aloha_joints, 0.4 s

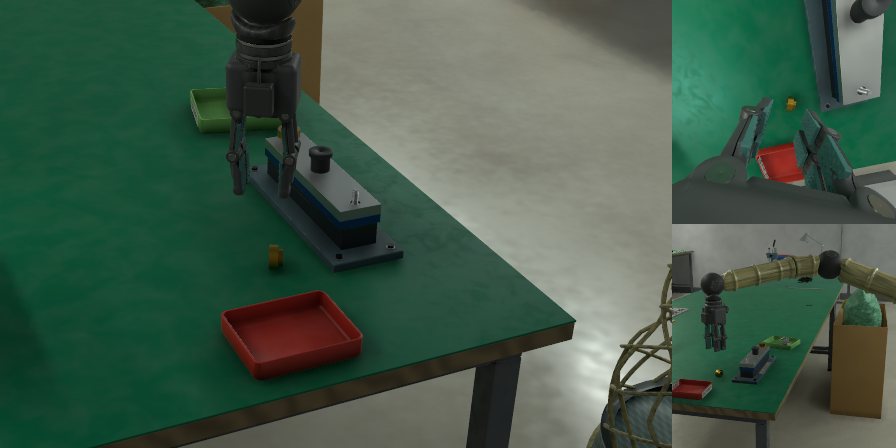R joints 109 5 67 62 117 82 -21, 888 121 130, -1 0 -100, -95 30 1, 40. Torso joints 461. Base. Camera 1085 1313 716, -21 -86 -47, -98 21 4
[1.903, 0.086, 1.176, 1.087, 2.047, 1.426, -0.369, 0.36, 0.461, 0.000, 0.000, 0.000]

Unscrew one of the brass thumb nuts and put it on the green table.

[1.920, 0.060, 1.067, 1.096, 2.118, 1.334, 0.424, 0.43, 0.461, 0.000, 0.000, 0.000]
